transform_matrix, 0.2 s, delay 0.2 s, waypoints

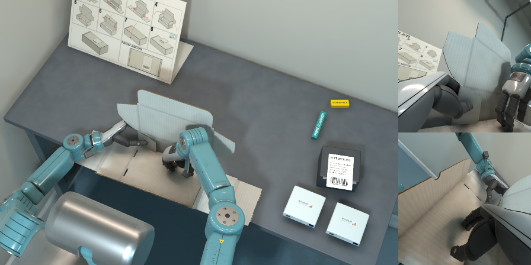R 560 92 827, 8 -26 -96, -4 96 -27, 50, tips 15 14 125, 21 80 126, 4 79 125. L 584 244 848, 24 -92 -30, -89 -8 -45, 1, tips 16 -40 123, 18 -60 125, 4 -53 122. Base. Camera -143 -414 2454, 44 28 -85, 51 -86 -1
right matrix: -0.996 -0.044 0.082 0.560 -0.064 0.962 -0.264 0.092 -0.067 -0.268 -0.961 0.827; gripper: 0.050; thumb: 0.015 0.014 0.125; index: 0.021 0.080 0.126; middle: 0.004 0.079 0.125
left matrix: -0.388 -0.890 0.238 0.584 -0.376 -0.082 -0.923 0.244 0.841 -0.448 -0.303 0.848; gripper: 0.001; thumb: 0.016 -0.040 0.123; index: 0.018 -0.060 0.125; middle: 0.004 -0.053 0.122
base: 0.000 0.000 0.000

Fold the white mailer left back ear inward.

right matrix: -0.996 -0.044 0.081 0.559 -0.067 0.950 -0.304 0.087 -0.063 -0.308 -0.949 0.833; gripper: 0.063; thumb: 0.015 0.012 0.125; index: 0.023 0.103 0.124; middle: 0.004 0.082 0.125
left matrix: -0.391 -0.890 0.237 0.582 -0.376 -0.080 -0.923 0.245 0.840 -0.450 -0.303 0.846; gripper: 0.000; thumb: 0.013 -0.061 0.113; index: 0.020 -0.036 0.115; middle: 0.005 -0.051 0.121
